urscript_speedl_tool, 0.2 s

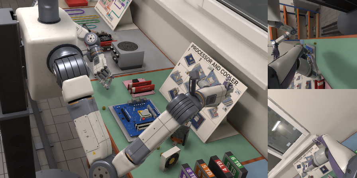R 308 598 974, 8 10 99, 100 1 -8, 96, tips 15 -12 123, 21 106 124, 4 106 125, -13 107 122, -28 104 102. L -43 939 1430, 66 74 -13, 20 -1 98, 60, tips 15 4 125, 15 -96 127, 6 -45 63, -11 -42 56, -22 -42 51. Camera 1008, 5 56 83, 100 -8 0

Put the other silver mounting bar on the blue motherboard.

speedl(in_tool([0.000, 0.000, 0.000, 0.00, 0.00, 0.00]), a=5) # right
rq_move(0) # right
set_thumb([0.000, 0.000, 0.000]) # right
set_index([0.000, 0.000, 0.000]) # right
set_middle([0.000, 0.000, 0.000]) # right
set_ring([0.000, 0.000, 0.000]) # right
set_little([0.000, 0.000, 0.000]) # right
speedl(in_tool([-0.124, -0.144, 0.083, -0.35, 0.01, -0.35]), a=5) # left
rq_move(136) # left
set_thumb([0.000, 0.000, 0.000]) # left
set_index([0.000, 0.000, 0.000]) # left
set_middle([0.000, 0.000, 0.000]) # left
set_ring([0.000, 0.000, 0.000]) # left
set_little([0.000, 0.000, 0.000]) # left
